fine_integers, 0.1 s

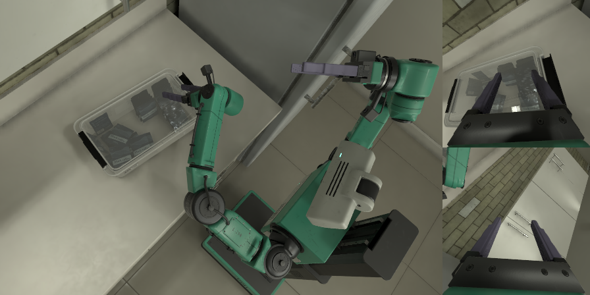R 330 -21 1487, 76 64 -6, -30 44 84, 67. L 623 15 1060, 77 10 -63, -14 -94 -32, 67. Camera 262 409 2008, 13 -35 -93, -73 -66 15
33042,-2147,148729,2765,17820,12781,6700,62325,1493,106036,-26066,3904,-12173,6684

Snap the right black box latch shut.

33055,-2208,148728,2753,17820,12789,6700,61542,-3731,105624,-25342,4294,-11837,6684
